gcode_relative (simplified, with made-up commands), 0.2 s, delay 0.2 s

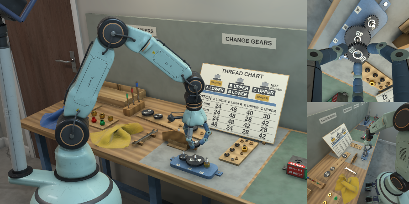R 189 -403 115, 0 0 -100, 98 -18 0, 38, tips 0 -28 146, 24 14 146, -22 12 146. Base. Camera -1067 -644 863, 87 28 -40, 27 -96 -7

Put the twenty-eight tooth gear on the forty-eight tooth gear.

G91 G1 X0.1 Y-1.0 Z-19.5 A0.0 B0.0 C0.0 S23.2
